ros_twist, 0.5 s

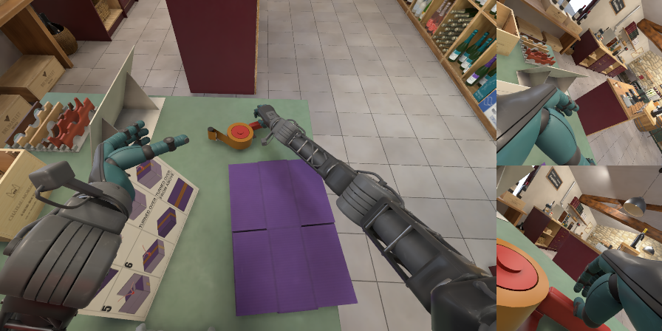R 806 -356 51, 52 -1 -86, 85 -3 52, 11, tips 15 44 117, 21 70 125, 4 72 125, -12 72 122. L 512 5 461, 48 -85 -22, -79 -53 31, 96, tips 15 12 123, 21 -106 124, 4 -106 125, -13 -107 122. Base. Head -25 58. Camera 223 -30 754, 48 -22 -85, -42 -91 0

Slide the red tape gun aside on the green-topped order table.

right_twist: {linear: {x: 0.006, y: -0.001, z: -0.016}, angular: {x: 0.00, y: 0.00, z: 0.00}}
right_gripper: {position: 0.058}
right_thumb: {thumb_x: 0.004, thumb_y: -0.049, thumb_z: -0.002}
right_index: {index_x: 0.000, index_y: 0.000, index_z: 0.000}
right_middle: {middle_x: 0.000, middle_y: 0.000, middle_z: 0.000}
right_ring: {ring_x: 0.000, ring_y: 0.000, ring_z: 0.000}
left_twist: {linear: {x: 0.000, y: 0.000, z: 0.000}, angular: {x: 0.00, y: 0.00, z: 0.00}}
left_gripper: {position: 0.096}
left_thumb: {thumb_x: 0.000, thumb_y: 0.000, thumb_z: 0.000}
left_index: {index_x: 0.000, index_y: 0.000, index_z: 0.000}
left_middle: {middle_x: 0.000, middle_y: 0.000, middle_z: 0.000}
left_ring: {ring_x: 0.000, ring_y: 0.000, ring_z: 0.000}
cmd_vel: {linear: {x: 0.000, y: 0.000}, angular: {z: 0.000}}
head: {pan: 0.00, tilt: 0.00}
